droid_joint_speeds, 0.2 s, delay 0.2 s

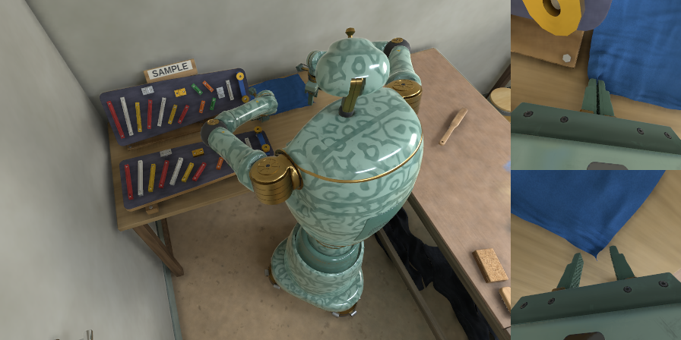R joints 83 52 -94 99 104 -90 48, 486 -281 33, 1 -1 -100, 47 -88 1, 46. L joints 83 8 -102 83 68 -75 96, 553 -33 16, 46 -12 -88, -23 -97 1, 2. Torso joints 299. Base. Camera -292 498 1120, 47 -27 -84, -56 -83 -5

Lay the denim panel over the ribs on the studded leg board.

[-0.14, -0.01, 0.00, -0.10, -0.14, 0.14, -0.12, 0.58, 0.00, 0.00, 0.00, 0.00, 0.00, 0.00, 0.00, 1.00, 0.000, 0.000, 0.000, 0.00]
